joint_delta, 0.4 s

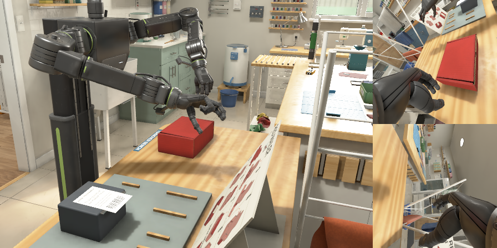R joints 99 67 -118 98 -6 -17 59, 647 -342 195, 70 -27 -66, 62 69 37, 70, tips 13 -2 104, 20 80 105, 5 81 105, -9 34 56, -18 33 50. L joints 108 38 -118 114 76 -43 39, 485 69 154, -8 7 -99, -72 69 11, 20, tips 13 -23 105, 20 -55 105, 5 -56 106, -8 -34 55, -18 -33 50. Torso joints 758. Base. Camera 892 -1255 535, -31 89 -34, 94 34 2

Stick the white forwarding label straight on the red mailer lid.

R520446467359843227002499i500499500m500500500r500500500l500500500 L500500500500500500500501t500500500i500500500m500500500r500500500l501500500 B500500500
